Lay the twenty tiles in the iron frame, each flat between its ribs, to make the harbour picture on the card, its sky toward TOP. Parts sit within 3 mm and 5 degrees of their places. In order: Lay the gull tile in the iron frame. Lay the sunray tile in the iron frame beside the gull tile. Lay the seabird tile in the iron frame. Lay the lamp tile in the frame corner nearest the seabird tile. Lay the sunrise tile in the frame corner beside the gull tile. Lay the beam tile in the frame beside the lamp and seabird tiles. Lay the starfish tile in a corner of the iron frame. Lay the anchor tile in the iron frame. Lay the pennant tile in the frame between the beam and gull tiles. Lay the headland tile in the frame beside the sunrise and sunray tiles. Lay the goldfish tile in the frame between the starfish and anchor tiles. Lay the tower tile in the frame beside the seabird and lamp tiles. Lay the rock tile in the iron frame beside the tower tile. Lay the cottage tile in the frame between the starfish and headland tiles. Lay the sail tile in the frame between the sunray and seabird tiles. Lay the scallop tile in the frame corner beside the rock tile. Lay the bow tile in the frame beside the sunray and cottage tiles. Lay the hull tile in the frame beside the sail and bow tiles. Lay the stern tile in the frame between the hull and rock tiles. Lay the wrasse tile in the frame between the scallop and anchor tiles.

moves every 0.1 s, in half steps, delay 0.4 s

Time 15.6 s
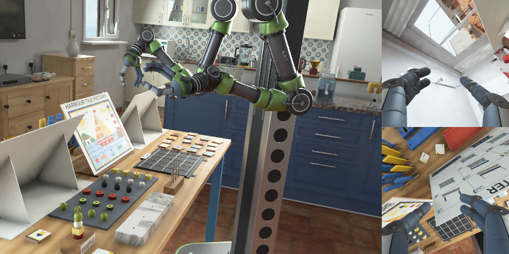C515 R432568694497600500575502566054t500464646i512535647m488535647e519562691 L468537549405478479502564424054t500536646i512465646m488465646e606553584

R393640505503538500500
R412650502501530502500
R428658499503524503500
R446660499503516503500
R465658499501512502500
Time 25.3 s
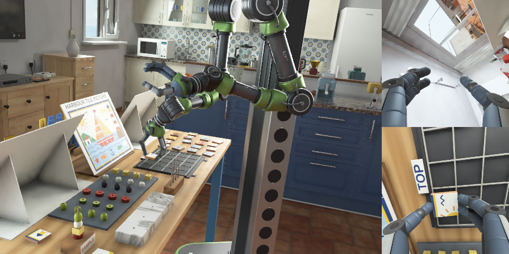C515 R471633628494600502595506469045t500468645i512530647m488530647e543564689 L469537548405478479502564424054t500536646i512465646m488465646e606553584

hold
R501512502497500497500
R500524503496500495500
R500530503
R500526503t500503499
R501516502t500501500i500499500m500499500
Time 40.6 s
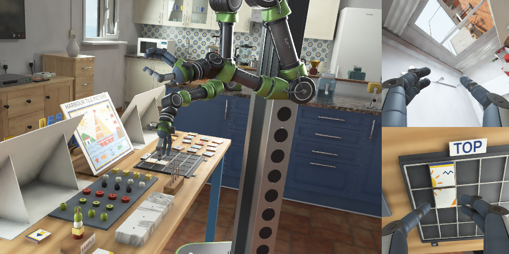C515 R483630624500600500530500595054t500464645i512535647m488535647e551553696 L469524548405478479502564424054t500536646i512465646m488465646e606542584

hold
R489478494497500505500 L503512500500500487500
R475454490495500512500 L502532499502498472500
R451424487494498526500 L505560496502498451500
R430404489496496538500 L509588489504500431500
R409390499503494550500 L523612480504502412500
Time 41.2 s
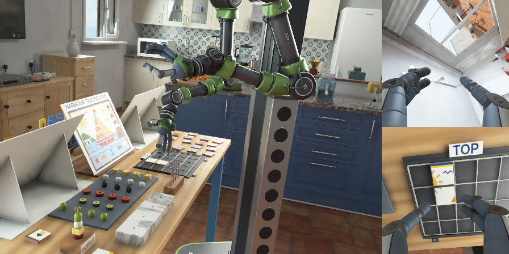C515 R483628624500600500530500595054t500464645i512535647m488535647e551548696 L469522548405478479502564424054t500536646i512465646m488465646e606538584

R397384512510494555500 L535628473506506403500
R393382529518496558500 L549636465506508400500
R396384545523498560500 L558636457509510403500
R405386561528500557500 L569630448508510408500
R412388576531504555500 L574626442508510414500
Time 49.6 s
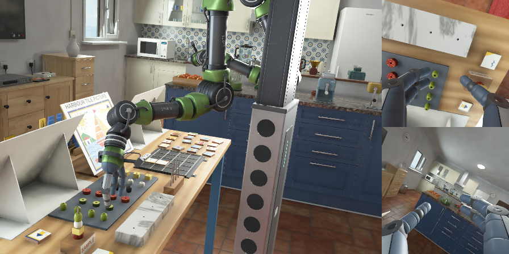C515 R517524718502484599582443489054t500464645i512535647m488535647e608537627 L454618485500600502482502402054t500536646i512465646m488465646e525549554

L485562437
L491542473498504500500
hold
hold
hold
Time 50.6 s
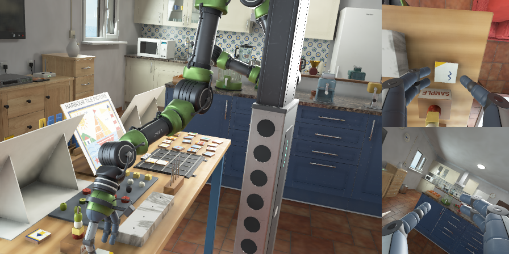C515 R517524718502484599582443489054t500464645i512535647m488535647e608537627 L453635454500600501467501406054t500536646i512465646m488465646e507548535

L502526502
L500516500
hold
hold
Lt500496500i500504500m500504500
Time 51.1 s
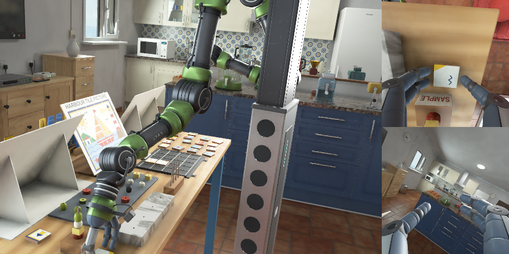C515 R517524718502484599582443489054t500464645i512535647m488535647e608537627 L453639454500600501467501406054t500536646i512465646m488465646e506548534

Lt500495500i500505500m500505500
hold
Lt500499500i500501500m500501500
Lt500496500i500502500m500502500
Lt500495499i500503499m500503499
hold
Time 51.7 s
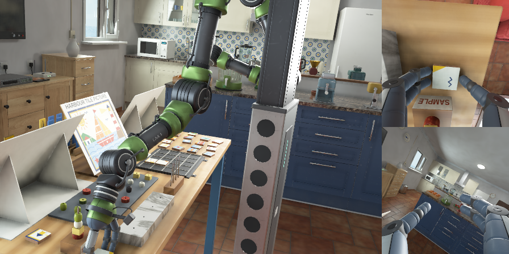C515 R517524718502484599582443489054t500464645i512535647m488535647e608537627 L453640454500600500467500406052t500535645i512466646m488466646e505548533

Li500504499m500504499
Lm500503500
Li500503500
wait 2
L502484502
L502468504
L503450506
L506438515
L515426545
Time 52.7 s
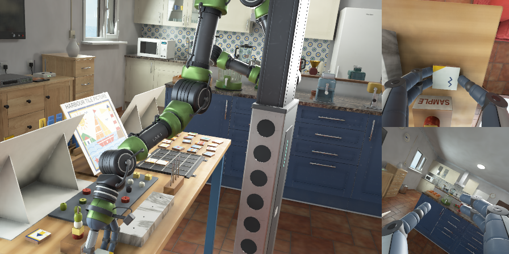C515 R517524718502484599582443489054t500464645i512535647m488535647e608537627 L453640454500600500467500406045t500531645i512470646m488470646e505548533

L523416576
L525418614
L518426641
L507440660
L493452666
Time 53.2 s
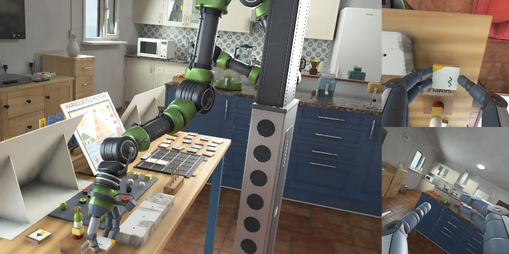C515 R517524718502484599582443489054t500464645i512535647m488535647e608537627 L454632455500600500467500406045t500531645i512469646m488469646e509549539

L479464668
L469474667
L461480666
L455484666502502502500
L453488667502508502500
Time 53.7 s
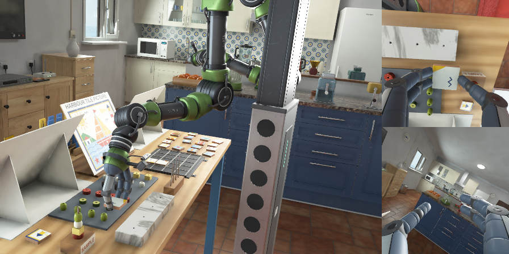C515 R517524718502484599582443489054t500464645i512535647m488535647e608537627 L456615486500600500467500406045t500531645i512469646m488469647e528548557

L453492669502516502500
L455496670504524500500
L461500672504530500500
L467500671504536500500
L476504674502542500500
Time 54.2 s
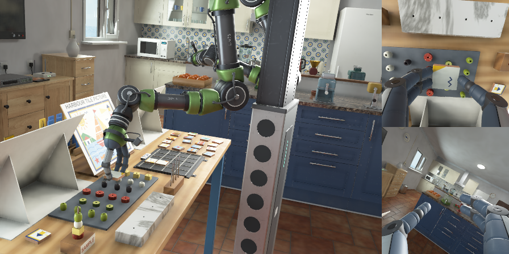C515 R517524718502484599582443489054t500464645i512535647m488535647e608537627 L448611521500600499465499406045t500531645i512469646m488469647e539546551

L488506675502548500500
L500510675502554500500
L516512673504558500500
L530514672504560500500
L548516668502562500500
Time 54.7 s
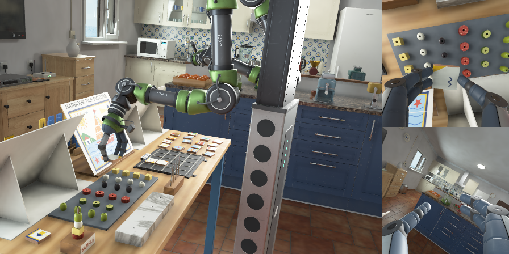C515 R517524718502484599582443489054t500464645i512535647m488535647e608537627 L441610553500600500448500414045t500531645i512469646m488469647e530548542

L563520662502564498500
L578522656502564498500
L592524648504564498500
L603528641504562500500
L610530632504560500500
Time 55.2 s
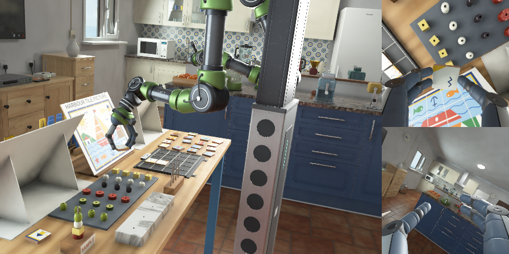C515 R517524718502484599582443489054t500464645i512535647m488535647e608537627 L444613594500600499416500446045t500531645i512469646m488469647e520549543

L619536625502558498500
L624540616502556498500
L623548605502552498500
L615552591502548498500
L590554568502536498500
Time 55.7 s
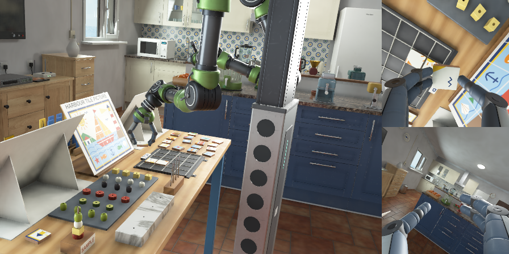C515 R517524719502484599582443489054t500464645i512535647m488535647e608537627 L463618625500600499401500489045t500531645i512469646m488469647e515549549

L561552543502524498500
L533536520
hold
hold
hold
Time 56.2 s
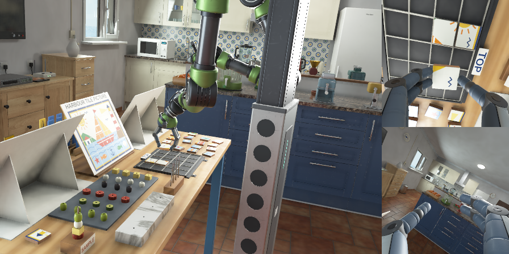C515 R517524719502484599582443489054t500464645i512535647m488535647e608537627 L487628647500600499403500525045t500531645i512469646m488469647e514548560

hold
hold
L500514498502502498500
L498526498504502496500
L498532498
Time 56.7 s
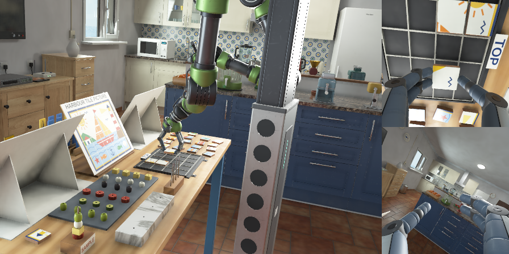C515 R517524719502484599582443489054t500464645i512535647m488535647e608537627 L491633649501600500405501530045t500531645i512469646m488469647e514548563

L500528498t500497500
Lt500499500i500501500m500501500
Lt500501500i500499500m500499500
Lt500502500i500498500m500498500
Lt500504500i500496500m500496500
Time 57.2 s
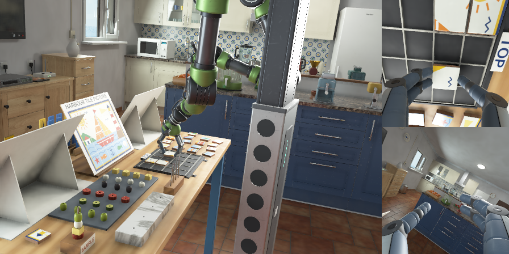C515 R517524719502484599582443489054t500464645i512535647m488535647e608537627 L490637649503600501405502531045t500531645i512469646m488469647e514548564

Li500497500
hold
Lt500502500
Lt500502500
hold
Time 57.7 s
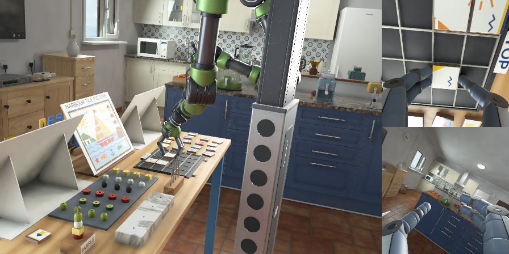C515 R517524719502484599582443489054t500464645i512535647m488535647e608537627 L491639649503600501405502531050t500534645i512467647m488467647e514548565

hold
hold
L500500498
hold
L500500496
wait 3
L502484498
L500468496
L494458485500496500500
L484458464500492500500
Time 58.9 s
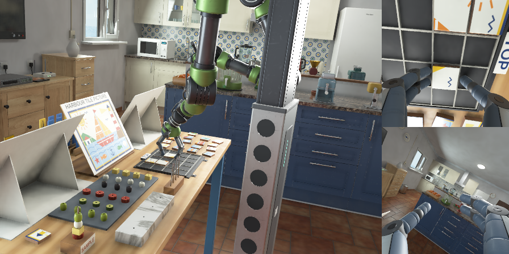C515 R517524719502484599582443489054t500464645i512535647m488535647e608537627 L490639649503600501405502531054t500536645i512466647m488465647e514548564

L470460431500484500500
L454462401500476500500
L441466374498468500500
L433470357498464500500
L430474347498462502500
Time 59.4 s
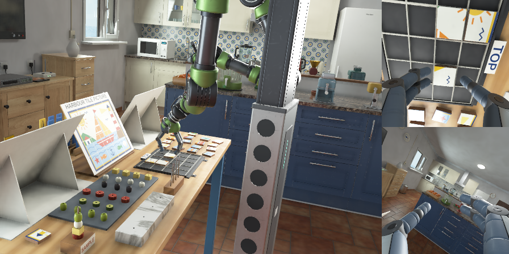C515 R517524719502484599582443489054t500464645i512535647m488535647e608537627 L489633647503600501404502529054t500536645i512466647m488465647e514549560

L429478343498462502500
L427482343498462502500
L427484343498460502500
L427488341498460502500
L427488341496460502500
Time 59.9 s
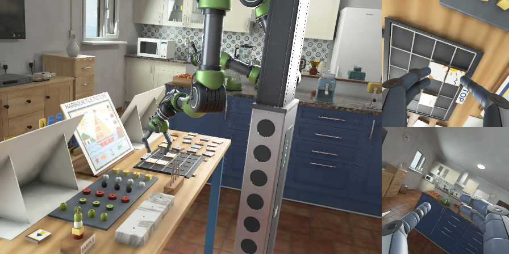C515 R517524718502484599582443489054t500464645i512535647m488535647e608537627 L475625618503600502400503504054t500536645i512466647m488465647e518549539

L425490342496460502500
L425492344496460502500
L425494344498462502500
L425496342496462502500
L423498342496462502500
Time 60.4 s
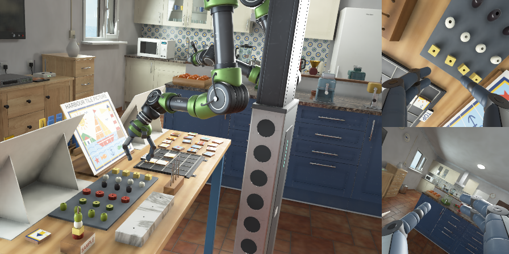C515 R517524718502484599582443489054t500464645i512535647m488535647e608537627 L460622584502600502403503475054t500536645i512466647m488465647e533546528

L423500340496460502500
L423502340496460502500
L423502340496462500500
L423504340496462500500
L423506340498462500500
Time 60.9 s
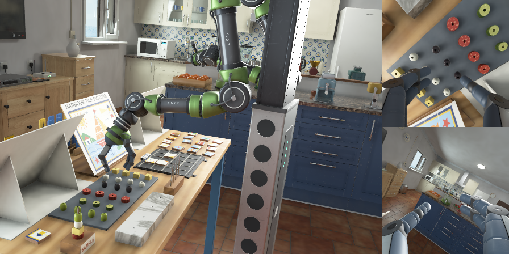C515 R517524718502484599582443489054t500464645i512535647m488535647e608537627 L444621551502600502414502449054t500536645i512465647m488465647e541546541

L425510340496462500500
L425512340496464500500
L425516342496466502500
L425522344498466502500
L428532349498470500500
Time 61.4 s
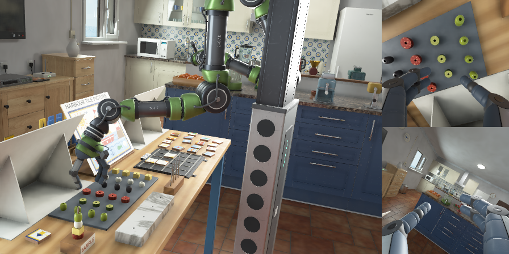C515 R517524718502484599582443489054t500464645i512535647m488535647e608537627 L427622517501600502432502426054t500536645i512465647m488465647e524549549

L434540361498474500500
L449546393
L468546429
L486532465
L494514487
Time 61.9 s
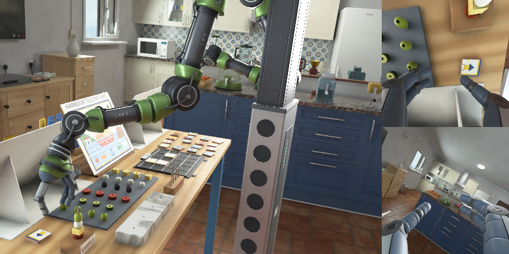C515 R517524718502484599582443489054t500464645i512535647m488535647e608537627 L412627484500600502452502412054t500536645i512465647m488465647e496547538

L500502498498498502500
hold
hold
hold
L502512500
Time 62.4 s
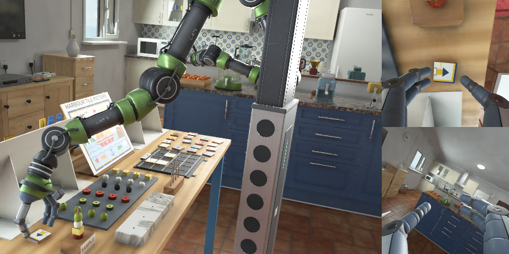C515 R516524718502484599582443489054t500464645i512535647m488535647e608537627 L406635472500600501457502410054t500536645i512465647m488465647e480540526

L502524502
L502528502
L502524500
L502516502
hold
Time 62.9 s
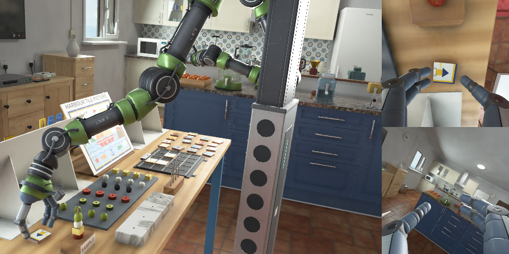C515 R516524718502484599582443489054t500464645i512535647m488535647e608537627 L406636472500600501458501409054t500536645i512465647m488465647e480540526

hold
Lt500496500i500504500m500504500
Li500505500m500505500
Lt500495500
Lt500496500i500505500m500504500
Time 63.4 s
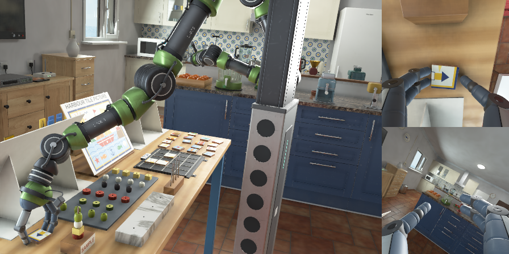C515 R517524718502484599582443489054t500464645i512535647m488535647e608537627 L406640472500600501457501409054t500536645i512465646m488465647e476537524

Lt500498500i500502500m500502500
Lt500496499i500503499m500503499
hold
Li500503500m500503500
Lt500496500m500503500
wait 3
L504486502
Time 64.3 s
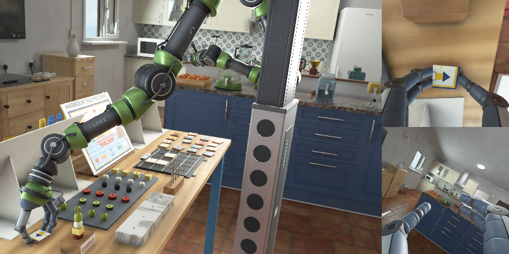C515 R517524718502484599582443489054t500464645i512535647m488535647e608537627 L406640472500600501457501410045t500532645i512469646m488470646e476537524

L504470504
L507452509500502500500i500504499m500504499
L513444525500504500500
L527442557500512500500
L539442592500518500500
L553450625500526500500
L561458644500530502500
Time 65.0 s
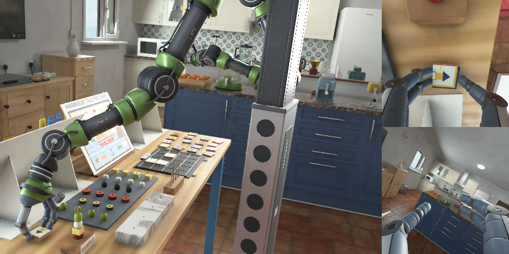C515 R516524718502484599582443489054t500464645i512535647m488535647e608537627 L406636472500600501457501410045t500532645i512469647m488470647e480540526

L566470653500532502500
L567476657502532502500
L567482659502534502500
L567488659502534502500
L567492659500534502500
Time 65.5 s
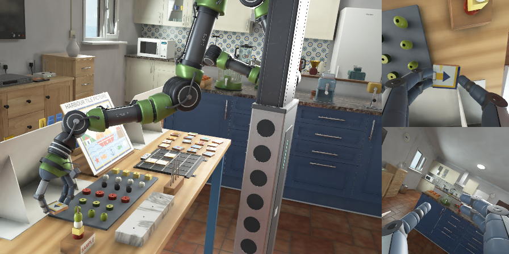C515 R516524718502484599582443489054t500464645i512535647m488535647e608537627 L414625492500600500445500416045t500532645i512470646m488470646e500548540

L567494659500534502500
L567496659502534502500
L565500660502534502500
L565502660502534502500
L565504660502536500500
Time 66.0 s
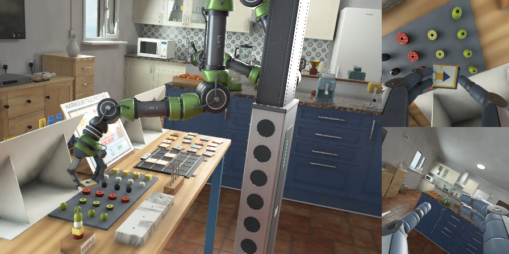C515 R517524718502484599582443489054t500464645i512535647m488535647e608537627 L428621526498600500427499432045t500532645i512470646m488470646e526549548

L563504660502536500500
L565506660502536500500
L563508660502534502500
L563508662502534502500
L563510662502536502500
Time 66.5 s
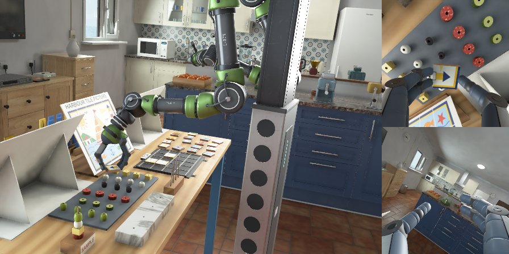C515 R517524718502484599582443489054t500464645i512535647m488535647e608537627 L442621560497600500412497453045t500532645i512470646m488470646e538546539

L563510664502536500500
L565512664502536500500
L565514664500536500500
L565516662500536500500
L563516662500534500500
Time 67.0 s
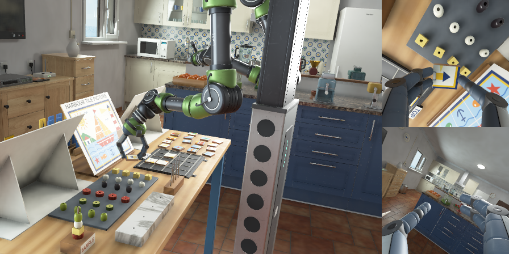C515 R517524718502484599582443489054t500464645i512535647m488535647e608537627 L453622590495600500404496474045t500532645i512470646m488470646e528548533

L563518662500534500500
L563520662500534500500
L562524654500534502500
L557526642500532502500
L545526614502526500500
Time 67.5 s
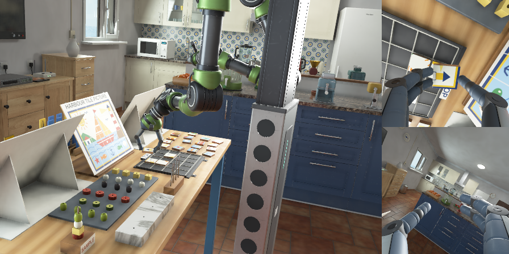C515 R517524718502484599582443489054t500464645i512535647m488535647e608537627 L468625628494600501400494503045t500532645i512470646m488470646e516549548

L534524581502518500500
L519516542
hold
hold
hold
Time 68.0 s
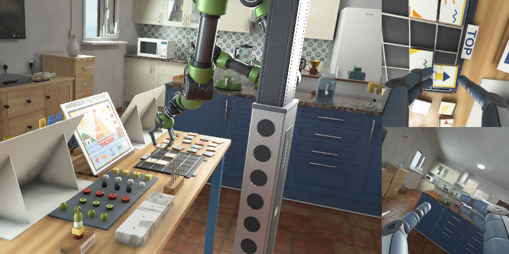C515 R517524719502484599582443489054t500464645i512535647m488535647e608537627 L480631660493600501404493526045t500532645i512470646m488470646e512545575

hold
hold
L502512500502500500500
L502524502502502500500
L502528500
